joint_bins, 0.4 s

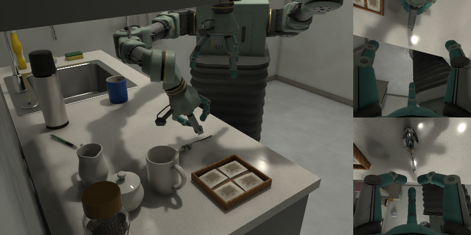R joints 89 19 -88 63 -100 113 -12, 539 -61 67, -36 33 -87, -90 -37 23, 25, tips 0 -20 132, 18 10 133, -18 10 133. L joints 113 11 -87 90 -109 120 -50, 453 -10 228, 0 0 -100, 0 -100 0, 142, tips 0 82 147, 71 -41 147, -71 -41 147. Torso joints 364. Camera 1312 51 505, -86 -20 -47, -21 98 -3

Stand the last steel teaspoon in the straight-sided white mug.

128 127 127 127 128 129 124 46 128 128 128 128 128 128 128 128 128 128 128 128 128 128 128 128 255 128 128 128 128 128 128 128 128 128 128
